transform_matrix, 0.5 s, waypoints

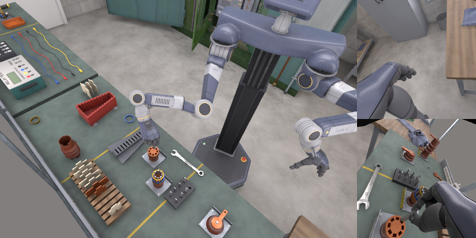R 522 -348 167, 4 6 -100, 59 80 7, 0, tips 15 38 124, 16 55 126, 6 45 63, -10 42 56, -22 42 51. L 410 307 250, 11 -5 -99, 23 -97 7, 96, tips 15 12 123, 21 -106 124, 4 -106 125, -13 -107 122, -28 -104 102. Base. Camera 1002 -67 1051, -59 -21 -78, -40 91 6
right matrix: -0.806 0.591 0.042 0.522 0.592 0.804 0.058 -0.348 0.001 0.072 -0.997 0.167; gripper: 0.000; thumb: 0.015 0.038 0.124; index: 0.016 0.055 0.126; middle: 0.006 0.045 0.063; ring: -0.010 0.042 0.056; little: -0.022 0.042 0.051
left matrix: 0.968 0.228 0.106 0.410 0.234 -0.971 -0.048 0.307 0.092 0.071 -0.993 0.250; gripper: 0.096; thumb: 0.015 0.012 0.123; index: 0.021 -0.106 0.124; middle: 0.004 -0.106 0.125; ring: -0.013 -0.107 0.122; little: -0.028 -0.104 0.102
base: 0.000 0.000 0.000

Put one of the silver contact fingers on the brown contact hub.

right matrix: -0.907 0.420 0.030 0.513 0.421 0.905 0.064 -0.376 0.000 0.071 -0.997 0.147; thumb: 0.017 0.050 0.120; index: 0.018 0.044 0.121; ring: -0.010 0.043 0.056
left matrix: 0.968 0.229 0.106 0.410 0.235 -0.971 -0.048 0.308 0.092 0.071 -0.993 0.250
